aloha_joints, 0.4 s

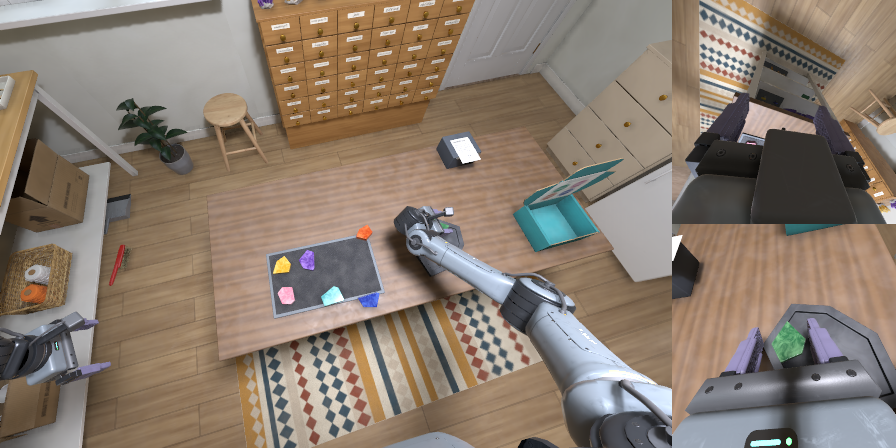R joints 26 32 -57 64 26 -88 -80, 496 -458 927, 7 -78 -62, -100 -9 0, 63. L joints -17 106 -20 110 -44 3 -142, 338 525 1094, 10 -5 -99, 95 31 8, 94. Torso joints 727. Head -13 66. Camera 218 -14 1757, 40 -9 -91, -23 -97 0
[-0.292, 1.845, -0.352, 1.921, -0.765, 0.056, -2.471, 1.00, 0.446, 0.555, -0.999, 1.123, 0.456, -1.536, -1.392, 0.67, 0.727, -0.235, 1.151]

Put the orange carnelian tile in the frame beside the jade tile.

[-0.292, 1.845, -0.352, 1.921, -0.765, 0.056, -2.471, 1.00, 0.496, 0.534, -1.099, 1.246, 0.409, -1.617, -1.414, 0.67, 0.727, -0.235, 1.151]
